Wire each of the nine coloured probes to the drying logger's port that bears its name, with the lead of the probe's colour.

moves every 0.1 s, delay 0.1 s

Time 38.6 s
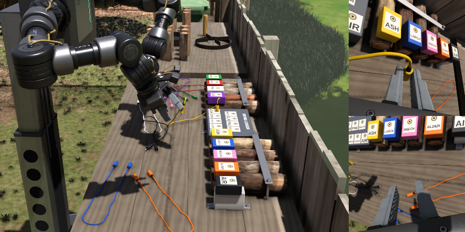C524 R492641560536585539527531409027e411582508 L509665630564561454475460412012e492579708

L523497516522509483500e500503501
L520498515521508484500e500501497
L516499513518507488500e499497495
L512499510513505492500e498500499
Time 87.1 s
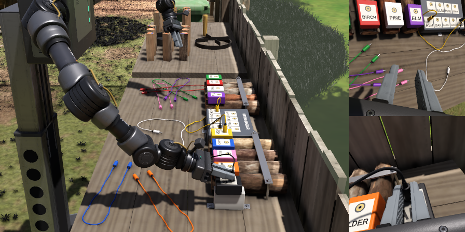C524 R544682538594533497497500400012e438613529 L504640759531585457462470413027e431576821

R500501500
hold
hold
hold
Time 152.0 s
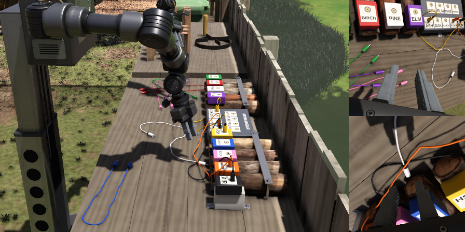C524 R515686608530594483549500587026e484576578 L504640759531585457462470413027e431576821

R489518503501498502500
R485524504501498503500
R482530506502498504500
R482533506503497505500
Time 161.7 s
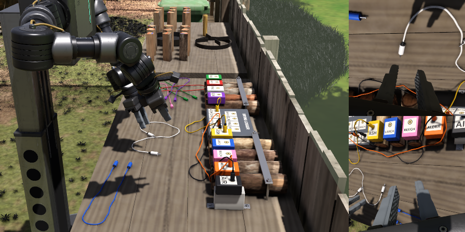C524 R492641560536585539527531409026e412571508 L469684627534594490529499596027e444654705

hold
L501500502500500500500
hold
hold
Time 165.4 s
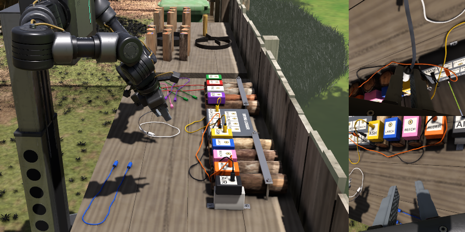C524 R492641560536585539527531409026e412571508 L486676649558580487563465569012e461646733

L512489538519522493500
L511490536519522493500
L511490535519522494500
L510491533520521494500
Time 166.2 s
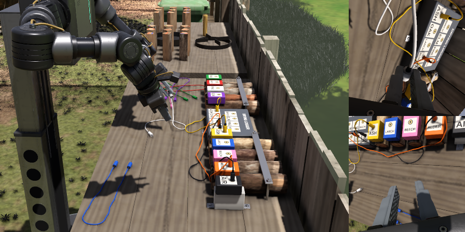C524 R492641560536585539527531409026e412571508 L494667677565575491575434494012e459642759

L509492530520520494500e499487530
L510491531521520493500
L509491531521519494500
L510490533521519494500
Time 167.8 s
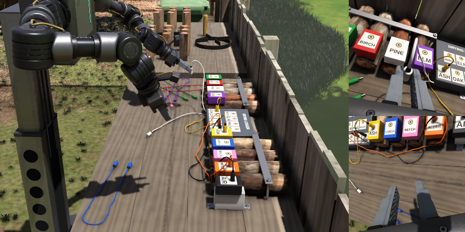C524 R492641560536585539527531409026e412571508 L519663740581559497498498400012e439611809

hold
hold
hold
hold
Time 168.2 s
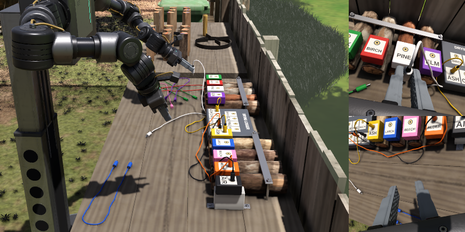C524 R492641560536585539527531409026e412571508 L520663742581558497497500400012e439610809

hold
L507500500
L517500501
L531500502
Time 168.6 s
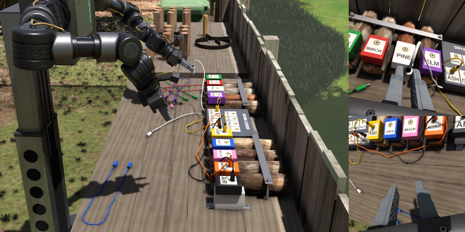C524 R492641560536585539527531409026e412571508 L521663742581558497497500400012e440610808

L541502502
L547510501
L546518500
L538525499
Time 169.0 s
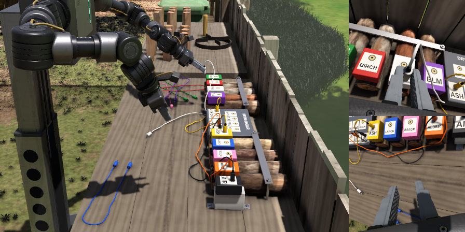C524 R492641560536585539527531409026e412571508 L538666743581559497497500400012e449612802

L528526498
L518523498501500500500
L512517498
L506511500
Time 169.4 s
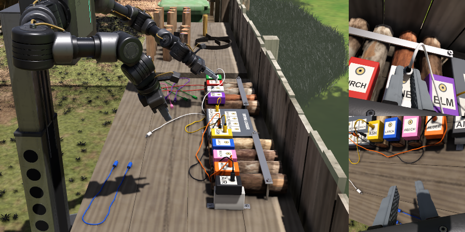C524 R492641560536585539527531409026e412571508 L549676742581559498497500400012e453618796

L502507500
L500504500
L500503500
L499504500
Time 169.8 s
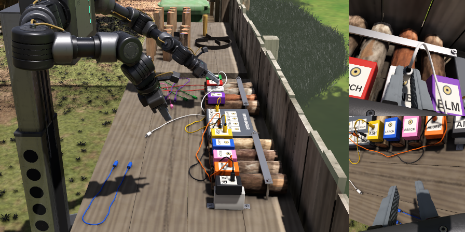C524 R492641560536585539527531409026e412571508 L550678742581559498497500400012e454619794

L499505500
L500506500
L500506500
hold
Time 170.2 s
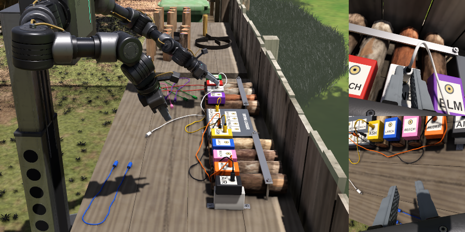C524 R492641560536585539527531409026e412571508 L550680742581559498497500400012e454620794

hold
hold
L499506500
L499510500
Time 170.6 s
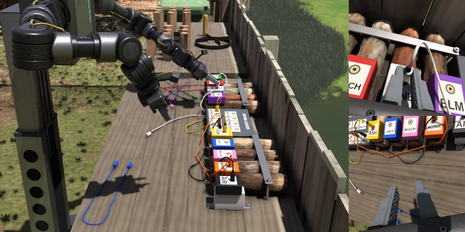C524 R492641560536585539527531409026e412571508 L550681742581558498497500400012e454620794

L499512500
L499513500500500501500
L500516500
L500518500
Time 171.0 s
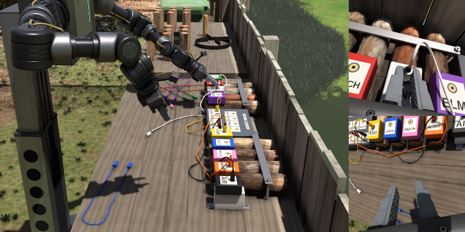C524 R491641560536585539527531409026e412571508 L550683742582557498498500400013e453621793

hold
hold
L499512500
L499508500
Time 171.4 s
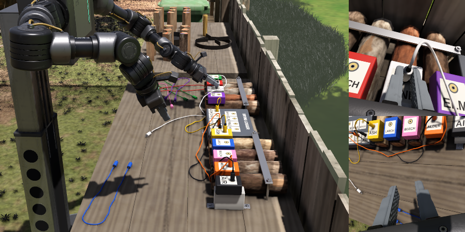C524 R491641560536585539527531409026e412571508 L550683742583556498498500400012e453622793

L499505500
L499502500
L499501500
hold
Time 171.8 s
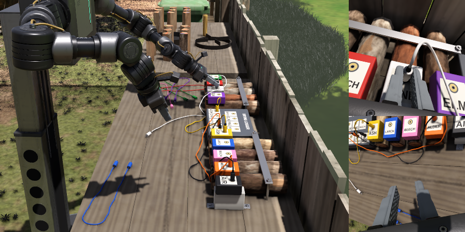C524 R492641560536585539527531409026e412571508 L550683742581558498497500400012e454621793

hold
R495504504501503502500 L499501500500500501514
R489510508503507505500
R483517513505513509500 L496498500
R479521516506518511500 L493494500
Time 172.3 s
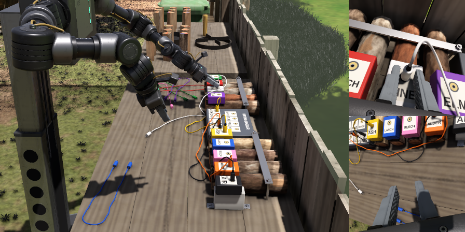C524 R489643562534585539520534408026e411572508 L550683742581559498497500400026e453621793

R477522517507521513500 L487490501
R478520516508522514500 L482486501
R481518514508523515500 L477479501
R483517512507523515500e507500502 L474472501499501502500e493493509
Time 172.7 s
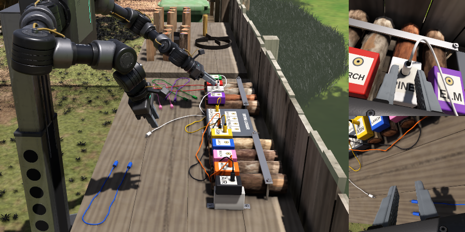C524 R481652569530587538485544411026e412574508 L544678742581559498497500400026e450618798

R484515511506524515500 L471464503497505506500e490467526
R486513511506524514500 L467457507496510511500
R486513511506524514500 L465458513494514516500
R485514510506524514500 L463464517493517521500
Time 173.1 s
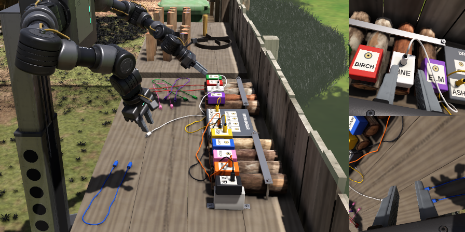C524 R475658573524590537449544426026e415574509 L532663744574566489489496401026e445603809

R486513510505525515500 L462468520493518523500
R487513510505524515500 L462470521493518523500
R486514511504524515500 L460469523492516521500
R486515510504525514500 L460468523493514518500
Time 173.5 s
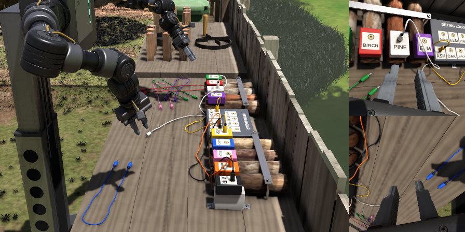C524 R469663577518591536420535452026e419576510 L517651751547582467469480407026e438587817

R485516511503525514500 L466473519495510512500
R484517511503525513500 L476481513497505506500
R483520513503525514500 L488490506499502503500
R482523513502524514500
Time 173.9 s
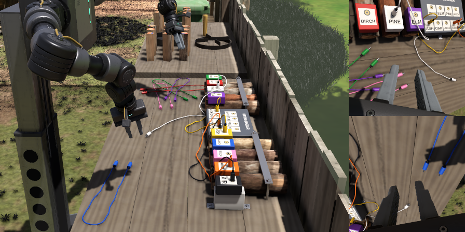C524 R463670582513593535403519485026e424579512 L505641758532585457462470413026e431581820

R482527514502524513500
R483529514501521511500 L501501500
R484527512501515508500
R488521508500508504500e508513505
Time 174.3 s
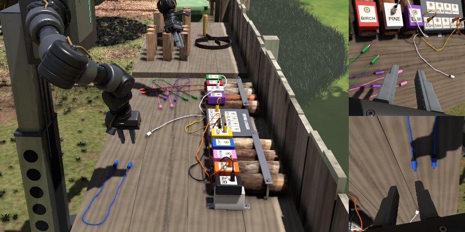C524 R456681588508594533401502516026e429586515 L505641758530585457462469413026e431581820

R493512504500504502500e505505502
hold
hold
hold
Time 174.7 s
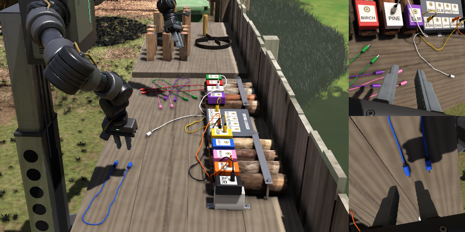C524 R453685589507594533402500522026e431588516 L504641758531585457462469413026e431581820

hold
R501505502502499499500
R501512504504499499500
R502521508509499498500
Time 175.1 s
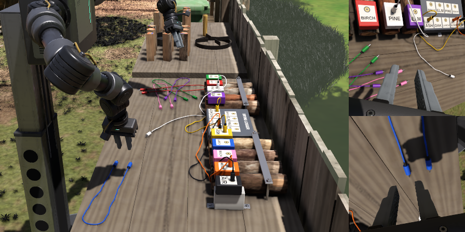C524 R454687590507593535402500521026e430589516 L505641758531585457462469413026e431581820

R503528511514499497500
R503533512517498496500
R503535512516498496500
R503532512511499497500
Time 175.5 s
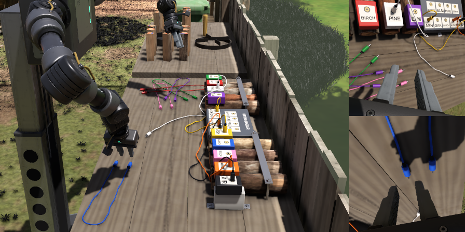C524 R455698594510585552402500519026e427599517 L505641758530585457462469413026e431581820

R503528511506500498500
R502520508e509514509
R501514504
R500508501
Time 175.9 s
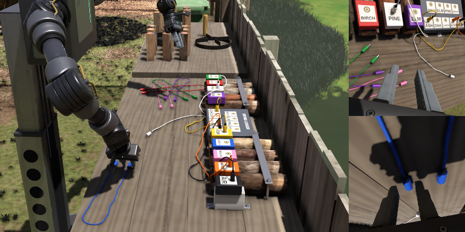C524 R456708598511581558402500518026e430605520 L505641758530585457462469413026e431581820

R499505500500500500473
R499502500
R500501500
hold
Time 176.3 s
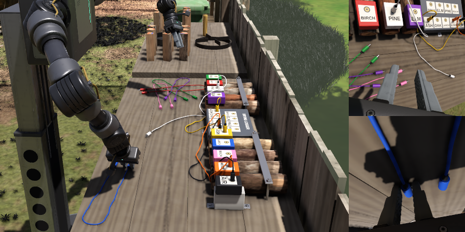C524 R455710598511580558402500518013e430606521 L504641758531585457462470413026e431581820

hold
hold
hold
R501495500
R501489500
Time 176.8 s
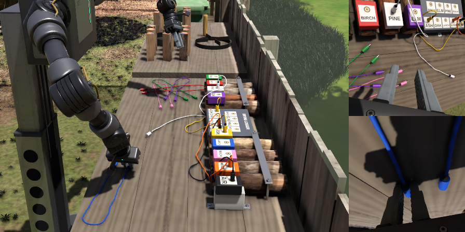C524 R455710598511581558402500518012e430606520 L504641758531585457462469413026e431581820

R500478500
R499469500
R499457500
R500449500499499500500
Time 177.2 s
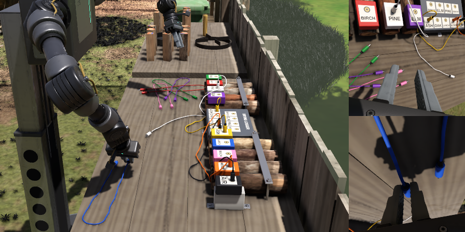C524 R456700598511581558402500519012e427599516 L505641758530585457462469413026e431581820

R506445501497496497500
R514450502495492492500e501471494
R523469505491487487500
R531491508488483483500
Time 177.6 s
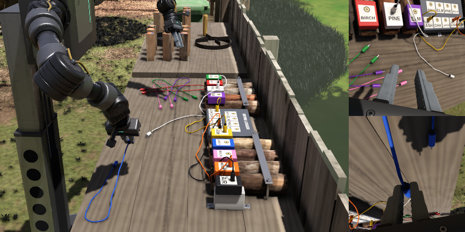C524 R459680598514583555401509511012e427588514 L504641758531585457462470413026e431581820

R536505511487482481500
R537511514486481480500
R535511516486481481500
R535509519486481481500
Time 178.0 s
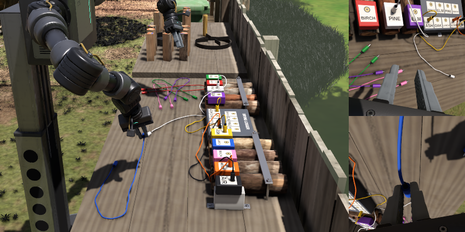C524 R473682603523587544408533482012e441591522 L505641758530585457462469413026e431581820

R535507521486481481500
R534505524485481480500e536507530
R533503527485482481500
R533500530485482481500
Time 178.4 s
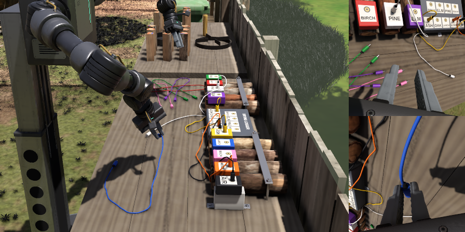C524 R487684612536587534428549450012e456595534 L505641758531585457462470413026e431581820

R531498534485482481500
R530496536484482481500
R528494538484482481500
R526491541483483481500e531501549
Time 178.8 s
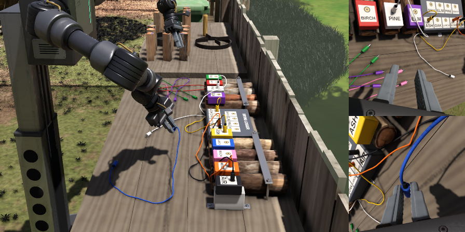C524 R500684626550582526458550424012e468598550 L505641758530585457462470413026e431581820

R523489543482484481500e531498555
R521486545482484482500e528496559
R518483547481485482500e525497564
R515480549480486483500
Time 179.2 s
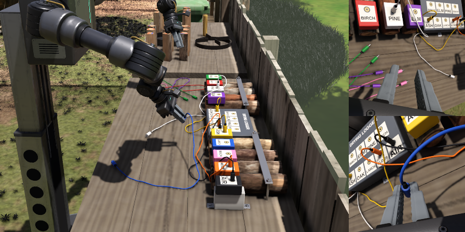C524 R510679643565573521489536407012e480596573 L505641758530585457462470413026e431581820

R511478550479487483500
R507477547480489485500
R503480537484492488500
R502485525489495491500
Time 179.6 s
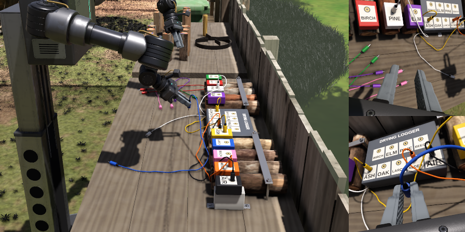C524 R514670663577562515512509401012e482602599 L505641759530585457462469413026e431581820

R501492512494498495500
hold
hold
hold
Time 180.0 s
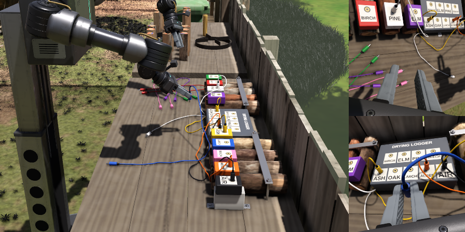C524 R514667668580558512515500401012e481605605 L505641758531585457462469413026e431581820

hold
hold
hold
R506500499
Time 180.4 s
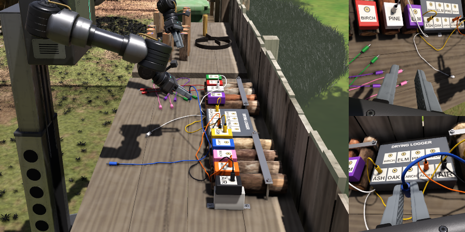C524 R514667668580558512515500401012e481605605 L505641759530585457462469413026e431581820

R514500499
R526500500
R536502501
R541509502500500501500
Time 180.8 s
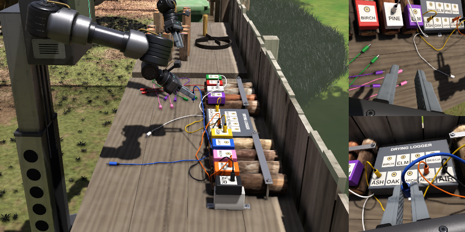C524 R521668668581558512514500401012e484595604 L505641758531585457462469413026e431581820

R541518504
R535527506
R530533506
R523533506e494520514
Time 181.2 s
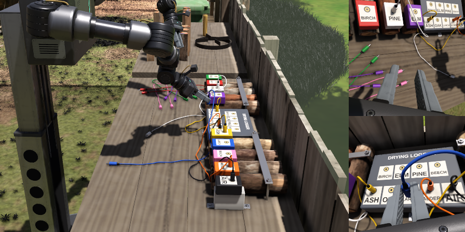C524 R537676670580559511514500401012e484594610 L505641758531585457462469413026e431581820

R519528504e493523510
R514522503e494519507
R509516502e495516505
R504510502e496513501
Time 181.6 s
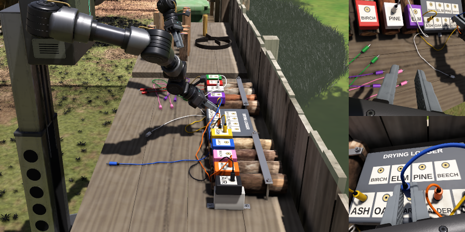C524 R545686671580559512514500401012e482601614 L505641758530585457462469413026e431581820

R501506501e497510498
R500504499
R499504499
R499505499
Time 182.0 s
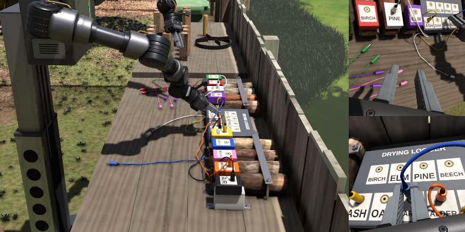C524 R545689672580559512514500401012e481604613 L505641758531585457462469413026e431581820

R500505500e498506499
R500506500e497510498
R500505500e497510497
R499504500
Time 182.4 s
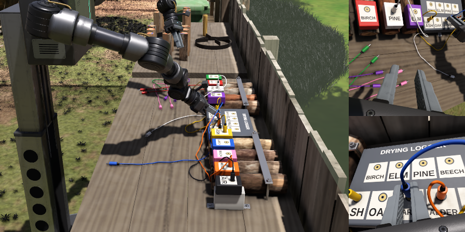C524 R545691672580559512514500401012e480607612 L505641759530585457462469413026e431581820

hold
hold
R499505500
R499508500
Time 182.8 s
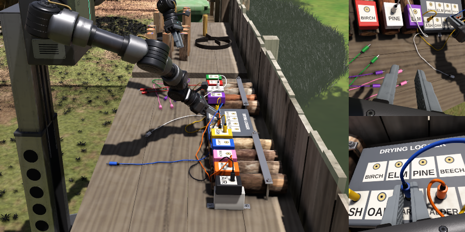C524 R545692672580559512514500401012e479608612 L505641758531585457462469413026e431581820

R499510500
R499511500
R500514500
R500514500e495511502
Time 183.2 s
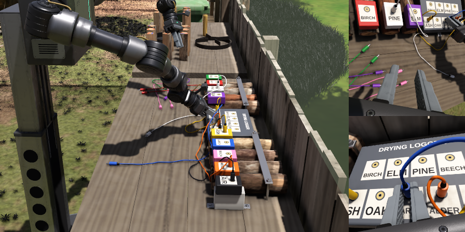C524 R545694672581558512514500401012e479610614 L504640758531585457462470413026e431581820

Re496510501
hold
R500510500
R500507500e499504495
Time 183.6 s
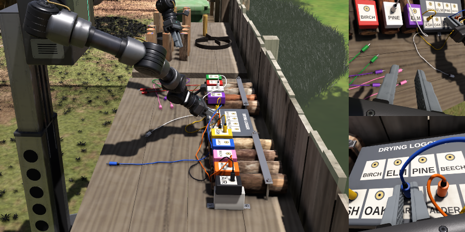C524 R545694672582556511514500401012e478611613 L504640758531585457462470413026e431581820

R500503500
R500501500
R500500500
hold
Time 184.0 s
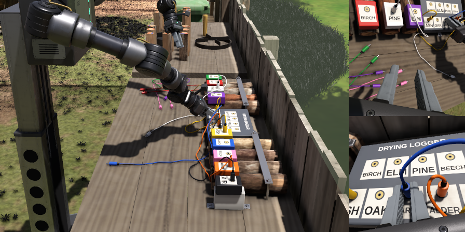C524 R545694672580558512514500401012e478611611 L505641758531585457462469413026e431581820

hold
R500500500500500500515
hold
hold
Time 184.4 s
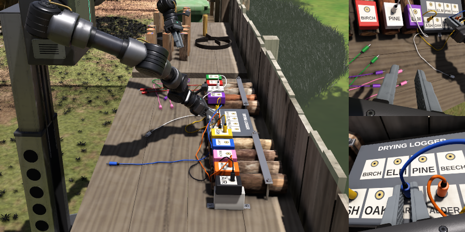C524 R545694672580559511514500401023e478611612 L505641758531585457462469413026e431581820

hold
R497498499
R494496499
R490492498
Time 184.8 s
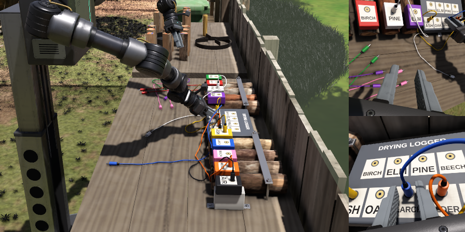C524 R544693672580559512514500401027e479611611 L505641759530585457462469413026e431581820

R485487497
R480478496500500501500
R477470496
R475461495500499504500
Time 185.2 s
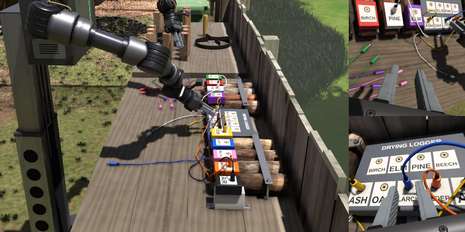C524 R537685670579560512514500401027e481607604 L505641758530585457462469413026e431581820

R473451494501499509500
R466453485501499514500e496507467
R456465470502499518500e494507469
R449482458502499521500e500487469
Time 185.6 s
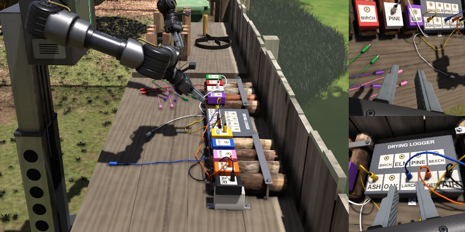C524 R523668665568572515516505401027e480607590 L505641759530585457462469413026e431581820

R446496451501500526500e506465466
R446504449500501530500e506453462
R447508451500502532500e501454462
R448508454499504532500e499455463
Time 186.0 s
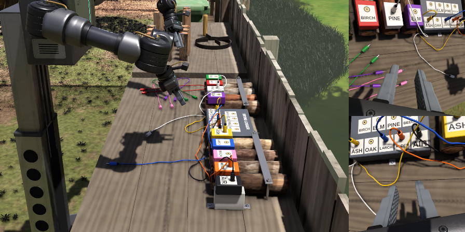C524 R501667645538591516512512402027e481592575 L505641758530585457462469413026e431581820

R449508455498504532500e495465467
R447507453497505532500e490482468
R444507451496506531500e488488469
R442510449495506528500e486493469
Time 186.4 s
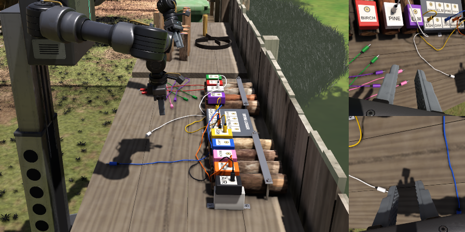C524 R480670627498599512500512401027e478582562 L505641758531585457462469413026e431581820

R442514449494505524500e484501469
R445521451494504520500
R450527457494503516500
R460528466496502511500
